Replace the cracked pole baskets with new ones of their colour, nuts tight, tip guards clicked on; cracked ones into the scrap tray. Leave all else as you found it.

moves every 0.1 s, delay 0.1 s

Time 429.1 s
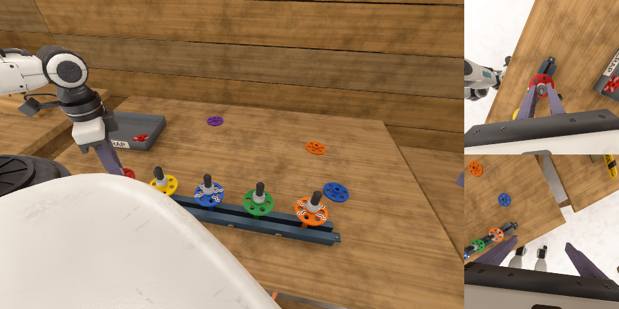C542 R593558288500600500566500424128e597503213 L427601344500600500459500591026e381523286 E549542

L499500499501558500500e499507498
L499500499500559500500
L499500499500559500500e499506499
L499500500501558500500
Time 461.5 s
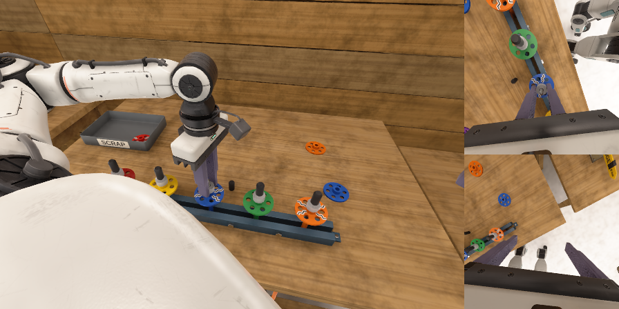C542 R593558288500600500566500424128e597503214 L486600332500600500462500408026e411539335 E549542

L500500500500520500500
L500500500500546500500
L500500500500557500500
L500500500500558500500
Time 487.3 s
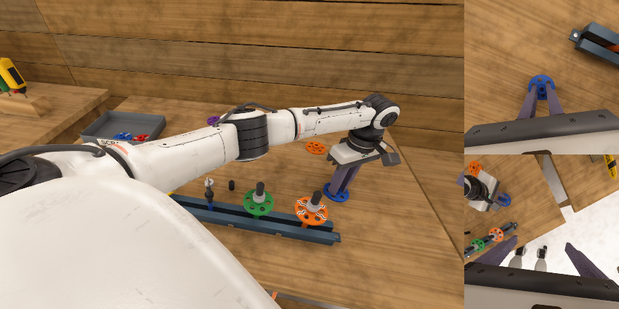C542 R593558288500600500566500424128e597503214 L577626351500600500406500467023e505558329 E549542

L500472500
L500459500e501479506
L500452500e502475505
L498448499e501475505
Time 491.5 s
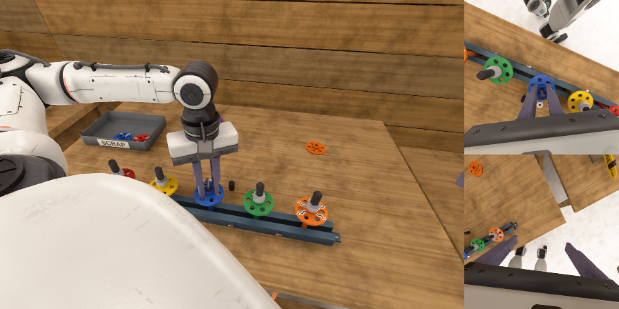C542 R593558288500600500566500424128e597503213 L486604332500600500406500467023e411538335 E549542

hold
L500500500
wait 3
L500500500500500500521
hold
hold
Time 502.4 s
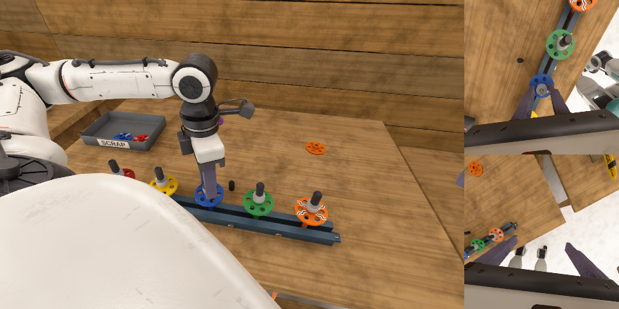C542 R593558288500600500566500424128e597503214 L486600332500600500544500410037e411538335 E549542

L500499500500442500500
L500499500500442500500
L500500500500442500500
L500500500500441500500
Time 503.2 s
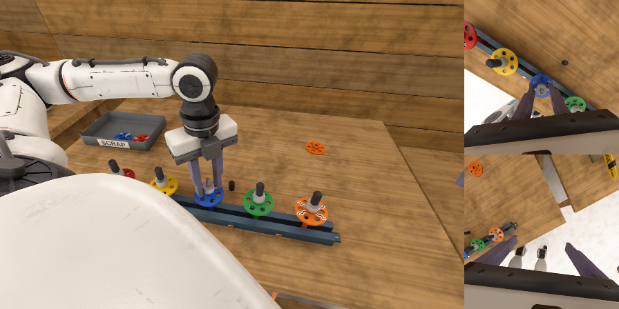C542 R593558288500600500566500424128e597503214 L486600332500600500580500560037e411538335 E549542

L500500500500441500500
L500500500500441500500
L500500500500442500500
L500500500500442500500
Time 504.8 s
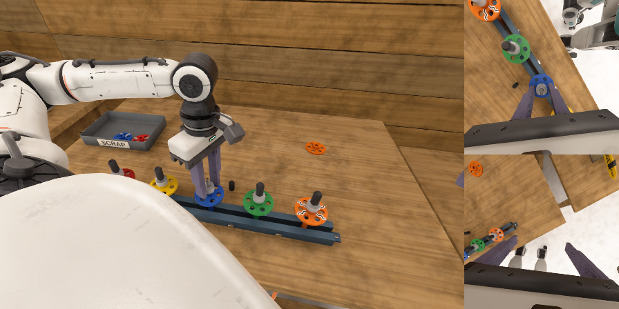C542 R593558288500600500566500424128e597503213 L486600332500600500449500414037e411538335 E549542

L500501500500520500500
L500501500500546500500
L500501500500557500500
L500501500500558500500
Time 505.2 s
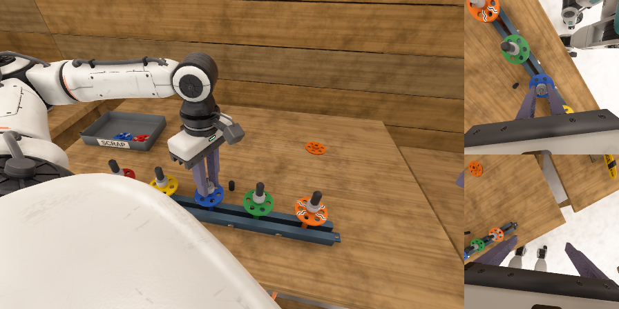C542 R593558288500600500566500424128e597503214 L486600332500600500431500428026e411539335 E549542

L500501500500558500500
L500501500500559500500
L500501500500559500500
L500501500500558500500
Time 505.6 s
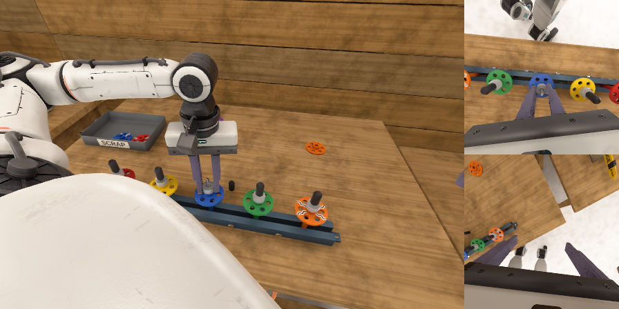C542 R593558288500600500566500424128e597503214 L486600332500600500400500496026e411539335 E549542

L500501500500558500500
L500501500500559500500
L500501500500559500500
L500501500500558500500
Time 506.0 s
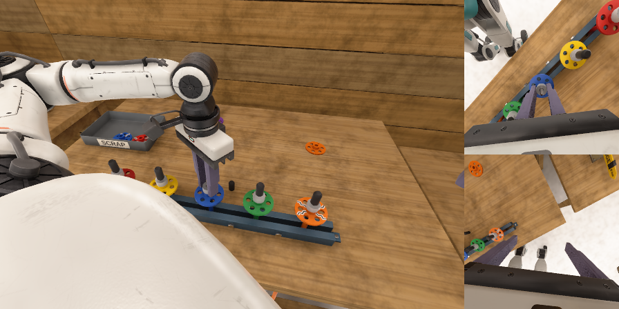C542 R593558288500600500566500424128e597503214 L486600332500600500443500582026e411539335 E549542

L501501500500558500500
L501501500500559500500
L500501500500559500500
L500501500500558500500
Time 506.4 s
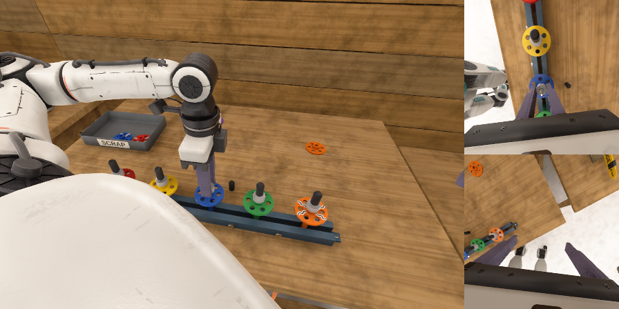C542 R593558288500600500566500424128e597503214 L486600332500600500527500596026e411539335 E549542

L500501500500558500500
L500501499500558500500
L500501499500558500500
L500501499500559500500
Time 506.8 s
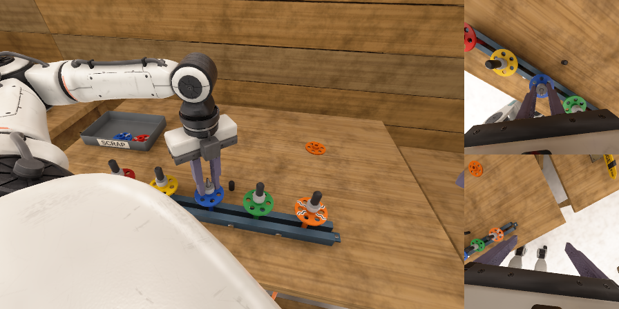C542 R593558288500600500566500424128e597503214 L486600332500600500592500540026e411538335 E549542

L500501500500559500500
L500501500500558501500
L500501500500558501500
L500501500500559500500
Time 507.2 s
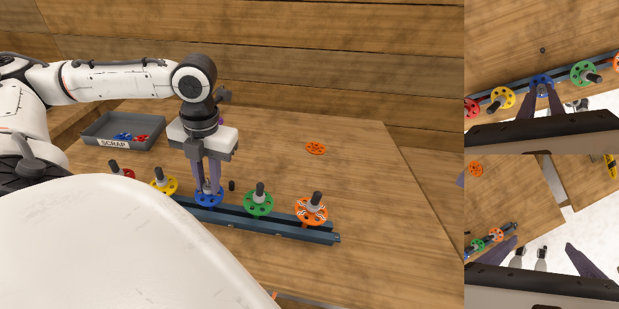C542 R593558288500600500566500424128e597503214 L486600332500600500589500454026e411539335 E549542

L500501500500559500500
L500501500500555500510
L500500500500536500500
L500500500500515500500
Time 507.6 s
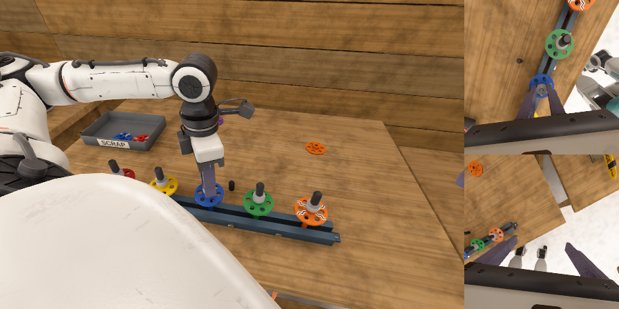C542 R593558288500600500566500424128e597503214 L486600332500600500532500405026e411539335 E549542

hold
hold
L500500500
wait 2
L500500500500476500500
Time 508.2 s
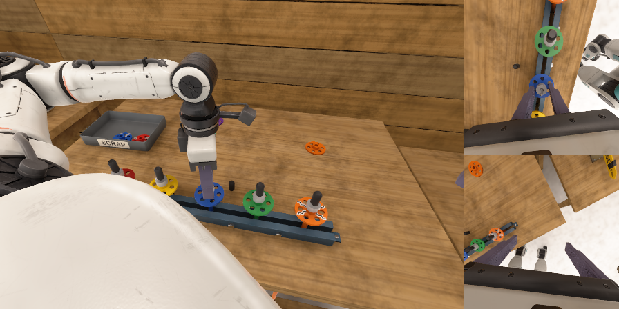C542 R593558288500600500566500424128e597503213 L486600332500600500510500400036e411539335 E549542

L500500500500451500500
L500500500500442500500
L500500500500442500500
L500500500500442500500
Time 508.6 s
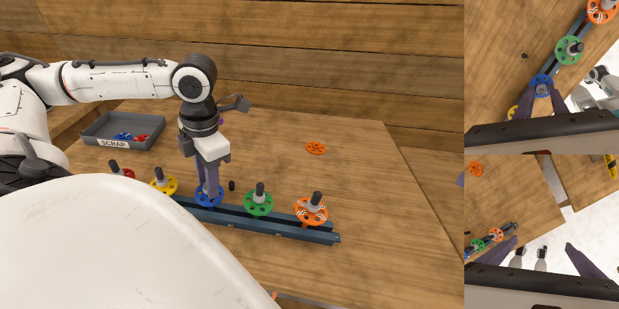C542 R593558288500600500566500424128e597503213 L486600332500600500554500416036e411539335 E549542

L500500500500442500500
L500500500500441501500
L500500500500441501500
L500500500500442500500
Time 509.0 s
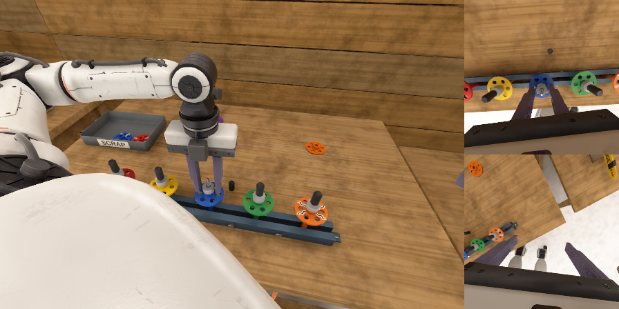C542 R593558288500600500566500424128e597503214 L486600332500600500600500499036e411539335 E549542

L500500500500442500500
L500500500500442500500
L500501500500441500500
L500500500500441500500
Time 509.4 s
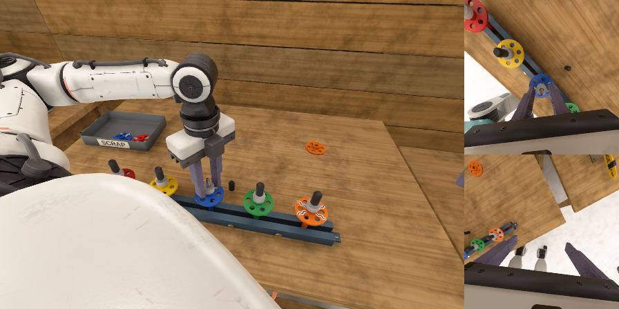C542 R593558288500600500566500424128e597503214 L486600332500600500564500577036e411539335 E549542

L500500500500442500500
L500500500500442500500
L500500500500442500500
L500500499500442500500
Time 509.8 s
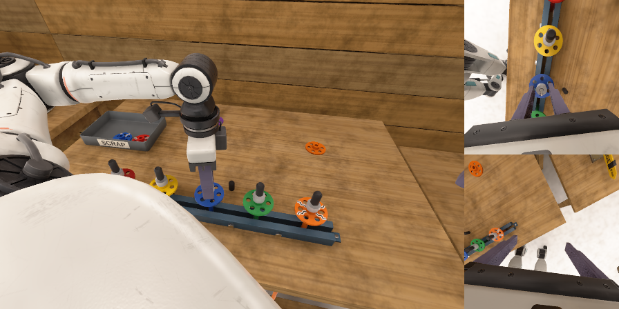C542 R593558288500600500566500424128e597503213 L486600332500600500481500598036e411539335 E549542

L500500500500441500500
L500500500499441500500
L500500500499442500500
L500500500500442500500
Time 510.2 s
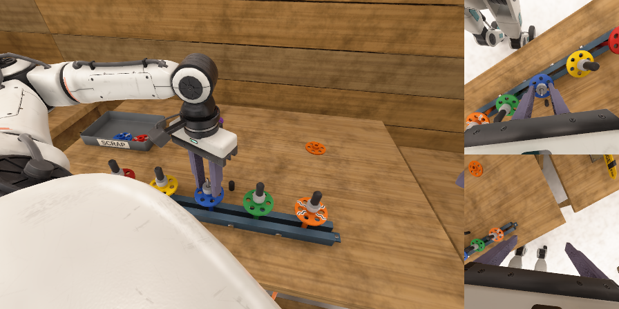C542 R593558288500600500566500424128e597503214 L486600332500600500412500547036e411539335 E549542

L500500500500442500500
L500500500500441500500
L500500500500441500500
L500500500500442500500
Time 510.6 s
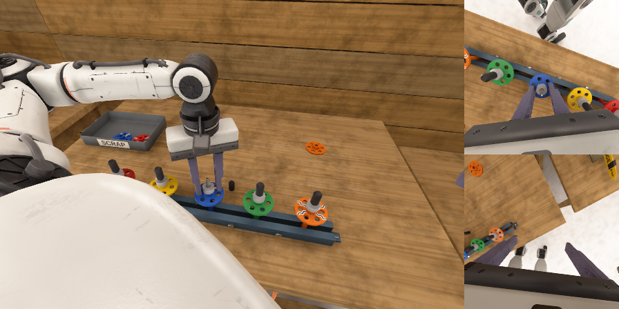C542 R593558288500600500566500424128e597503214 L486600332500600500408500461036e411539335 E549542

L500500500500446500463
L500500500500464500500
L500500500500489500500
L500500500500520500500
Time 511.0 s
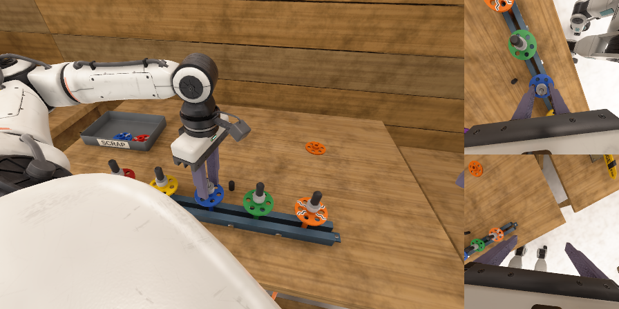C542 R593558288500600500566500424128e597503214 L486600332500600500455500411036e411539335 E549542

L500500500500545500500
L500500500500557500500
L500500500500559500500
L500500500500558500500
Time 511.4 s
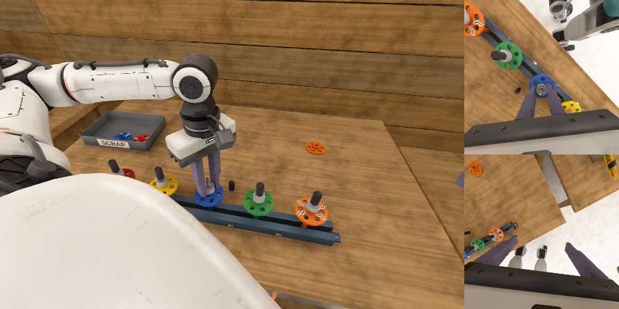C542 R593558288500600500566500424128e597503214 L486600332500600500424500435026e411539335 E549542

L500500500500558500500
L500500500500559500500
L500500500500559500500
L500500500500558500500
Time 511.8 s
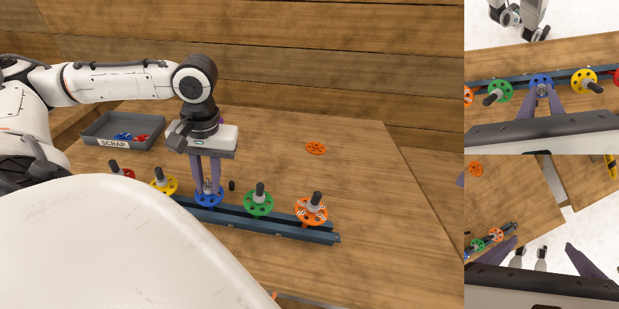C542 R593558288500600500566500424128e597503213 L486601332500600500402500518026e411539335 E549542

L500500500500558500500
L500500500500558500500
L501500500500558500500
L501500500500559500500
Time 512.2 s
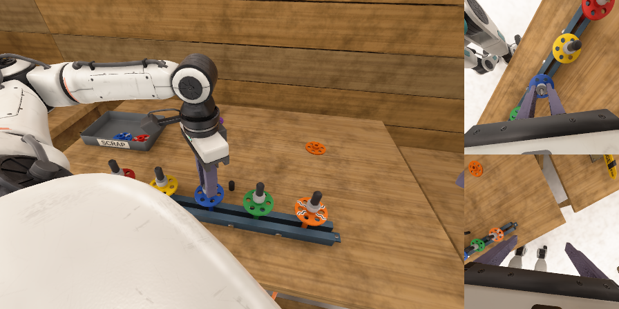C542 R593558288500600500566500424128e597503213 L486601332500600500461500592026e411539335 E549542

L501500500500559500500
L500500500500558500500
L500500500500558500500
L500500500500559500500
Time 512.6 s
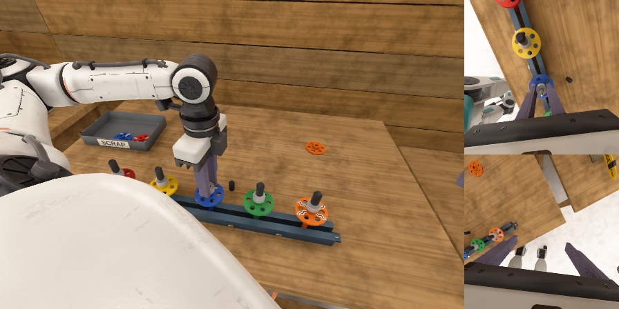C542 R593558288500600500566500424128e597503213 L486601332500600500547500588026e411539335 E549542

L500500499500559500500
L500500499500558500500
L500500499500558500500
L500500499500559500500
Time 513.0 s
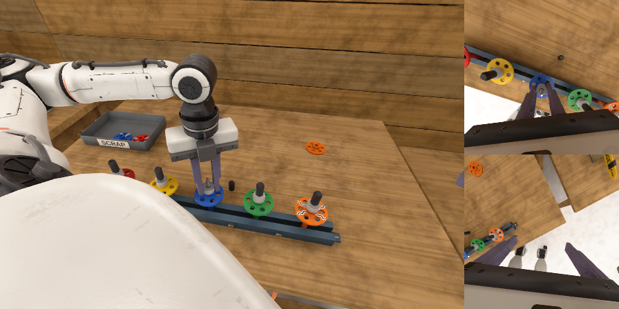C542 R593558288500600500566500424128e597503213 L486601332500600500598500520026e411539335 E549542

L500500499500559500500
L500500499500558500500
L500500500500558500500
L500500500500559500500
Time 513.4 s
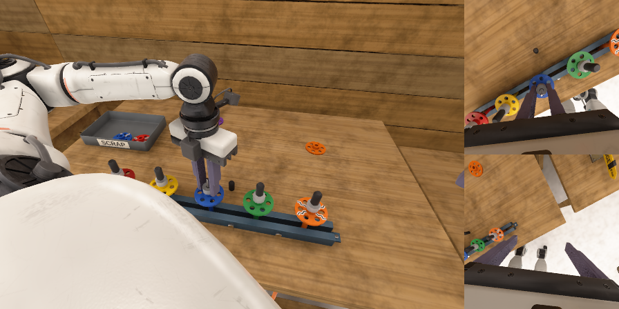C542 R593558288500600500566500424128e597503213 L486601332500600500577500437026e411539335 E549542

L500500500500555500511
L500500500500536500500
L500500500500515500500
L500500500500504500500
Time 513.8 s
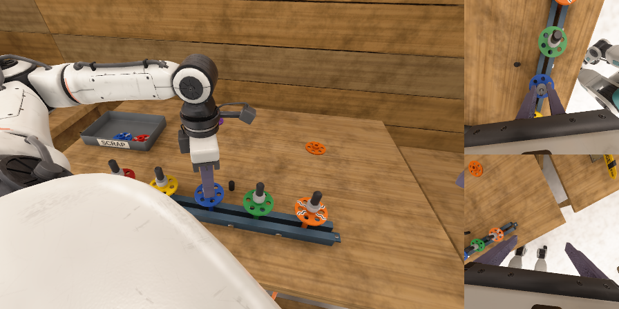C542 R593558288500600500566500424128e597503213 L486601332500600500514500401026e411540335 E549542

hold
hold
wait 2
L500500500500476500500
L500500500500453500500
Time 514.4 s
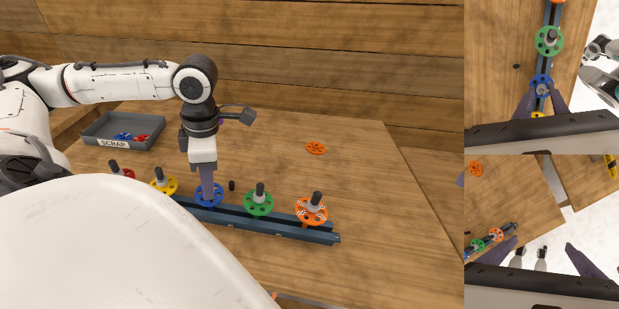C542 R593558288500600500566500424128e597503214 L486601332500600500510500400037e411540335 E549542

L500500500500445500500
L500500500500444500500
L500500500500444500500
L500500500500444500500
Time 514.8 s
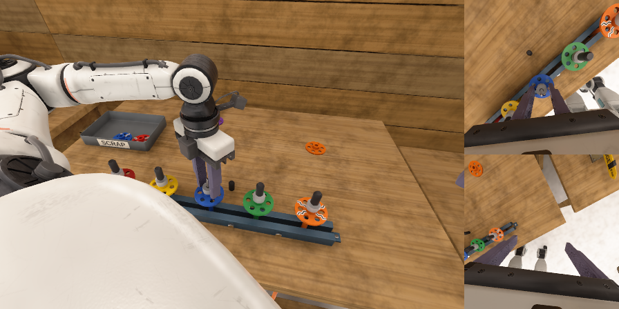C542 R593558288500600500566500424128e597503213 L486601332500600500569500428037e411540335 E549542

L500500500500445500500
L500500500500445501500
L500500500500444501500
L500500500500444500500
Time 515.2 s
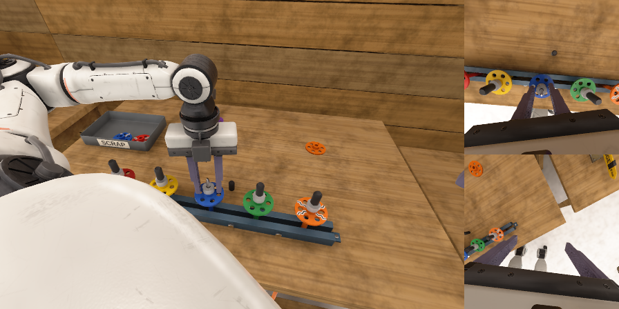C542 R593558288500600500566500424128e597503214 L486601332500600500600500504037e411540335 E549542

L500500499500444500500
L500500500500448500463
L500500500500466500500
L500500500500485500500
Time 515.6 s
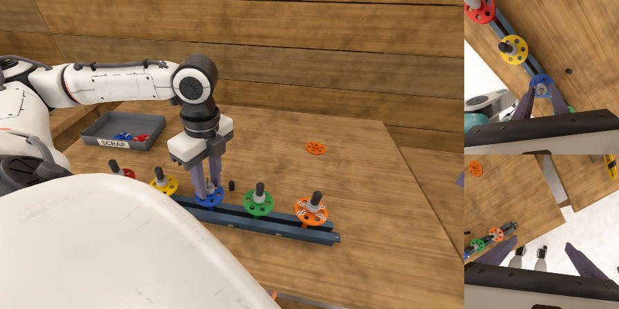C542 R593558288500600500566500424128e597503214 L486601332500600500556500583037e411540335 E549542

hold
hold
L500500500500500500500
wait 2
L500500500500520500500
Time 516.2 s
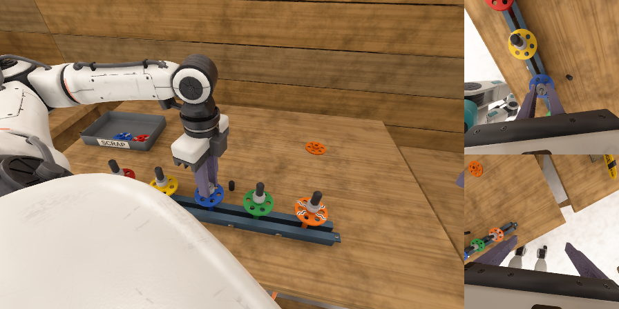C542 R593558288500600500566500424128e597503213 L486601332500600500545500589025e411540335 E549542

L500500500500540500500
L500500500500548500500
L500500500500548500500
L500500500500548500500
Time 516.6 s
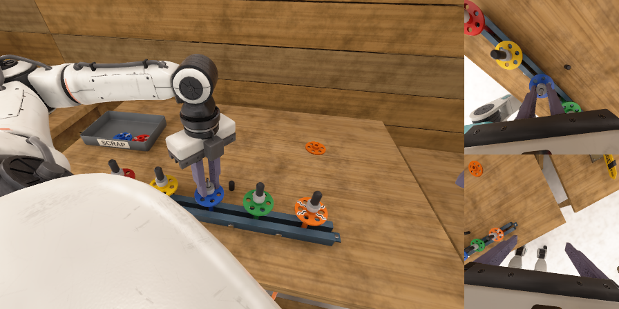C542 R593558288500600500566500424128e597503214 L486601332500600500581500559025e411540335 E549542

L500500500500546500500
L500500500500536500500
L500500500500525500500
L500500500500520500500
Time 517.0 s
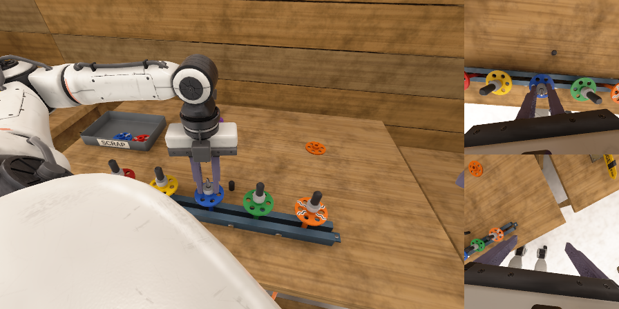C542 R593558288500600500566500424128e597503214 L486601332500600500600500502025e411540335 E549542

L500500500500519500500
L500500500500519500500
L500500500500520500500
L500500500500520500500
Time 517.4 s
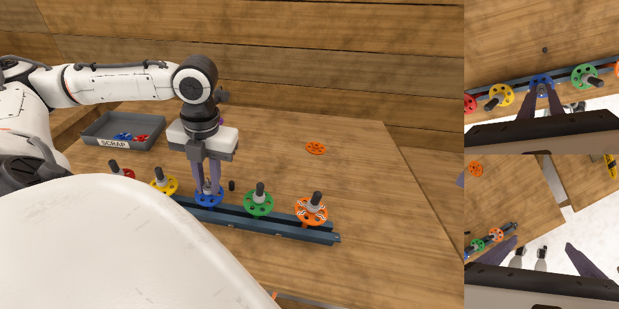C542 R593558288500600500566500424128e597503213 L486601332500600500595500468025e411540335 E549542

L500500500500519500500
L500500500500519500500
L501500500500520500500
L500500500500497500500
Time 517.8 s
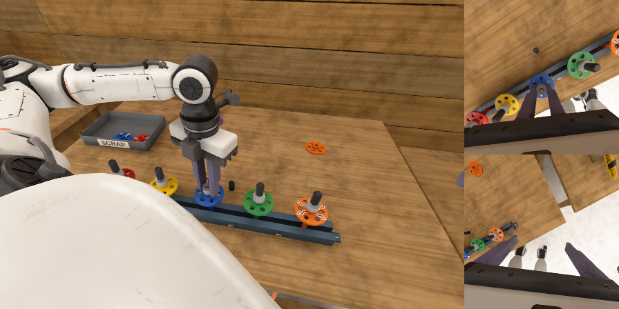C542 R593558288500600500566500424128e597503214 L486601332500600500582500443025e411540335 E549542

hold
hold
hold
hold
L500500500500505500500
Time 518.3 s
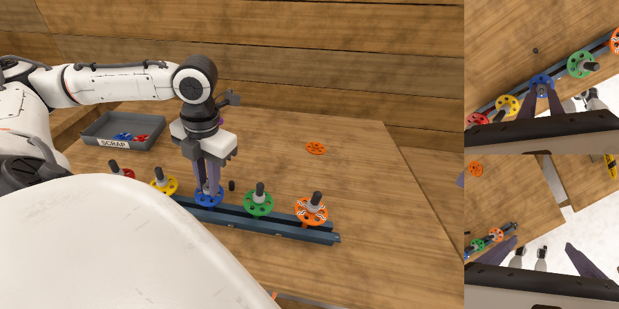C542 R593558288500600500566500424128e597503213 L486601332500600500583500444025e411540335 E549542

L500500500500510500500
L500500500500510500500
hold
hold
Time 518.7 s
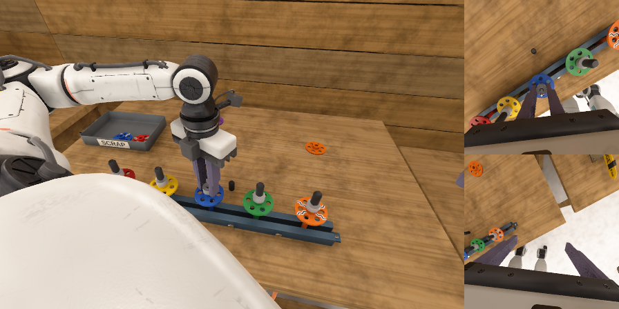C542 R593558288500600500566500424128e597503214 L486601332500600500579500439025e411540335 E549542

L500500500500503500519
hold
hold
hold
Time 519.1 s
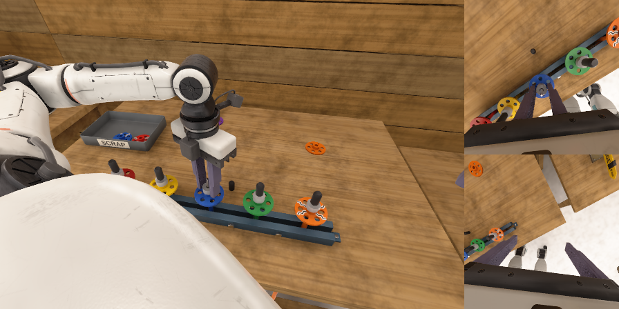C542 R593558288500600500566500424128e597503214 L486601332500600500578500437041e411540335 E549542

L500498500500499500500
L502490503500489500500
L506483509500477500500
L513486522500466500500
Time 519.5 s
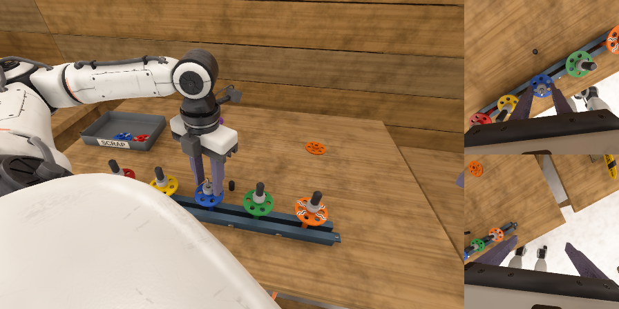C542 R593558288500600500566500424128e597503214 L487598333500600500584500446044e412541335 E549542

L520496534500458500500
L523510538500455500500
L522523536500456501500e523521508
L517535529501455501500e514513504
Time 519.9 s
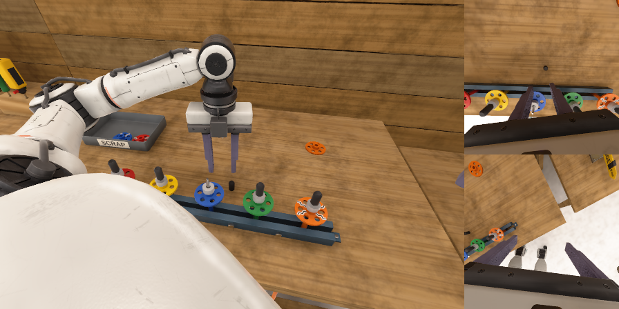C542 R593558288500600500566500424128e597503213 L495599347500600499600500506044e422552340 E549542

L512541521501456500500e506511500
L506537511501466500500e501510498
L502528504501478500500
L500515501501488500500
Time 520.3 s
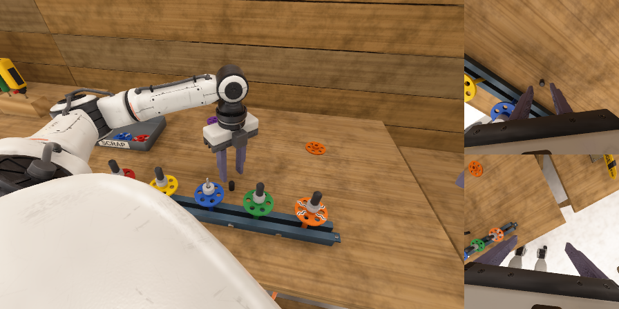C542 R593558288500600500565500424128e597503213 L500614354500600499581501559044e427557341 E549542

L500505501
hold
hold
hold
L500513500
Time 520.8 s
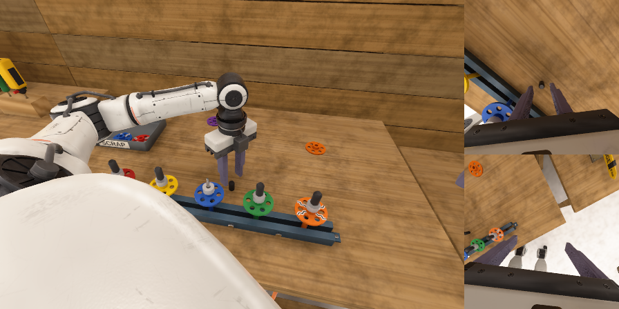C542 R593558288500600500565500424128e597503213 L500617355500600499576501564044e427558341 E549542

L500526500
L501526500
L501518500
L500509500
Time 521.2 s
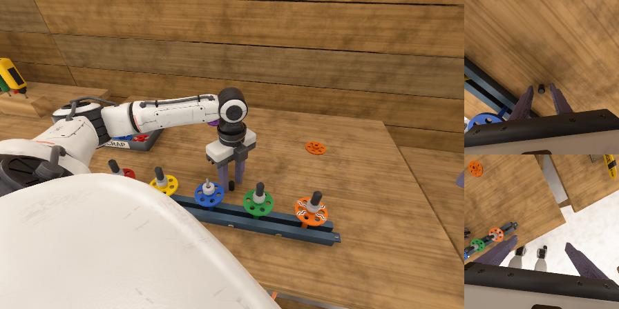C542 R593558288500600500566500424128e597503213 L500626355500600499577501564044e426561340 E549542

hold
hold
L500500500501500500460
L500500500501500500460
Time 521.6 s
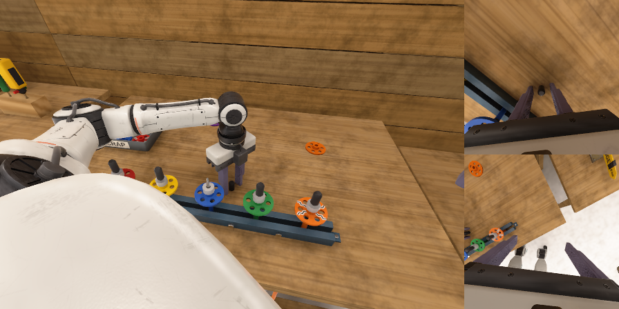C542 R593558288500600500566500424128e597503213 L500627355500600500577500564044e426561340 E549542

L500500499500500500460
L500500500500500500469
L500500500
hold
hold
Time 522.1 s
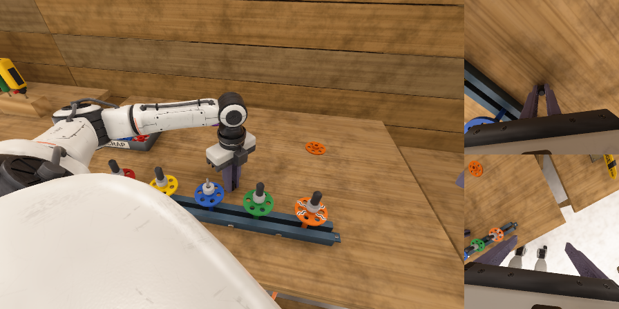C542 R593558288500600500566500424128e597503213 L500627355500600500577500564017e426561339 E549542

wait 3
L500487500
L500473500
L500460500
L499453499
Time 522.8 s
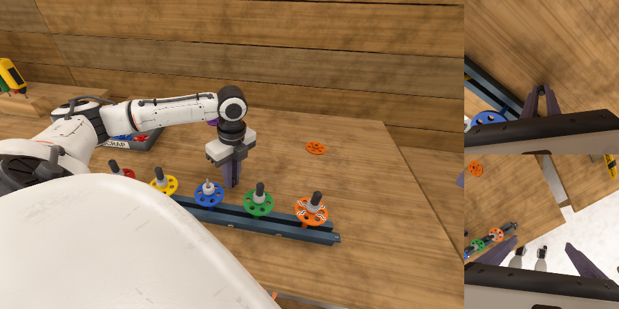C542 R593558288500600500566500424128e597503213 L500621355500600501577500564017e426559340 E549542

L497450495
L493452489e499482504
L488458480e490478501
L483465472499500500500
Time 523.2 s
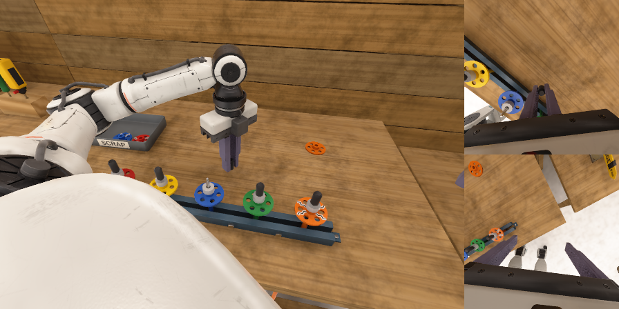C542 R593558288500600500566500424128e597503213 L498600352500600501577499564017e426553342 E549542

L479474465
L478482462
L481490468
L487495477
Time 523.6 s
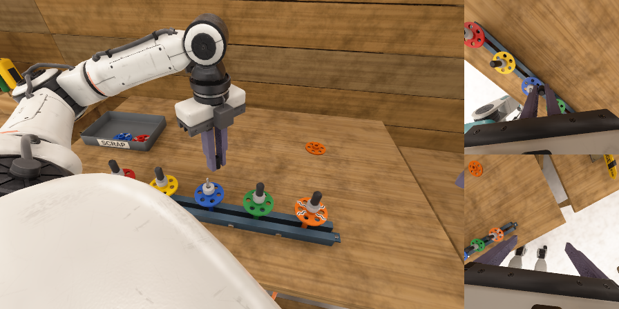C542 R593558288500600500566500424128e597503214 L490588338500600501577499564017e418544339 E549542

L493498488
L498499496
hold
hold
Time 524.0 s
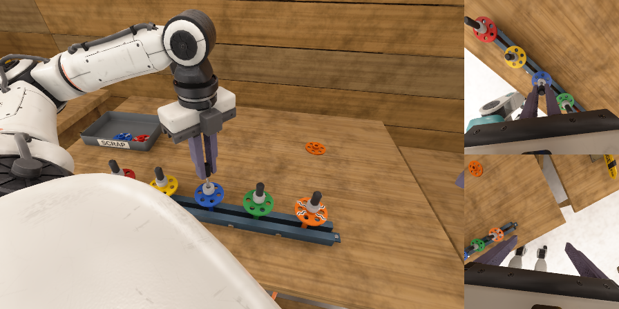C542 R593558288500600500566500424128e597503214 L486586332500600500577500564017e414541337 E549542

hold
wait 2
L500508500
L500516500
L500519500
